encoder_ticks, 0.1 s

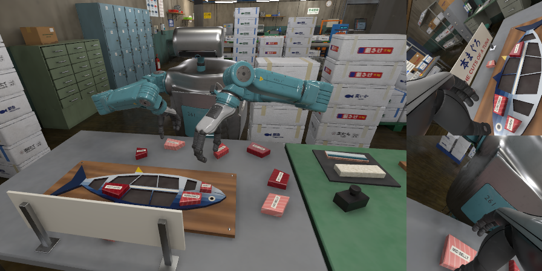R joints 99 23 -73 109 126 -100 -77, 354 -68 81, -1 0 -100, -99 16 1, 76, tips 15 1 125, 21 92 125, 4 93 125. L joints 120 52 -81 107 82 -76 37, 581 199 172, 1 0 -100, -94 34 -1, 45, tips 15 -16 124, 21 -77 126, 4 -77 126. Torso joints 152. Base. Camera 1042 372 492, -81 -33 -48, -37 93 -2
3177,2315,1220,3290,3485,910,1169,76,15,1,125,21,92,125,4,93,125,3414,2635,1126,3264,2978,1180,2473,45,15,-16,124,21,-77,126,4,-77,126,152,0,0,2048

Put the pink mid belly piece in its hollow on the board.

3158,2278,1199,3282,3461,886,1110,76,15,1,125,21,93,126,4,92,125,3416,2635,1126,3264,2978,1179,2474,45,15,-16,124,21,-77,126,4,-77,126,152,0,0,2048
